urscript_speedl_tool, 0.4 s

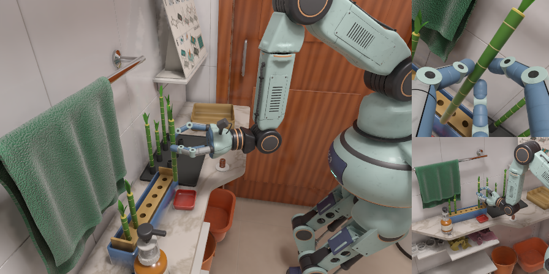R -78 374 587, -98 -1 -17, -17 -1 98, 20, tips 0 -16 148, 16 10 147, -17 10 147. Base. Camera 594, 0 51 86, 100 -1 0

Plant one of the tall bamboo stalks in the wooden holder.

speedl(in_tool([-0.042, -0.145, 0.154, 0.16, -0.01, -0.02]), a=5)
rq_move(245)
set_thumb([0.000, 0.000, 0.000])
set_index([0.000, 0.000, 0.000])
set_middle([0.000, 0.000, 0.000])
set_base([0.000, 0.000, 0.000])
